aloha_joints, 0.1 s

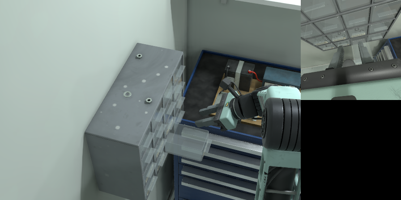R joints 81 8 3 127 69 57 55, 473 -468 1365, 80 0 -60, 0 -100 0, 37. Torso joints 918. Camera 265 404 2393, 27 -63 -73, -94 -34 -5
[1.418, 0.134, 0.060, 2.225, 1.199, 0.993, 0.962, 0.34, 0.918]

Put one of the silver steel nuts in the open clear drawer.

[1.365, 0.024, 0.078, 2.157, 1.119, 1.013, 1.189, 0.34, 0.918]
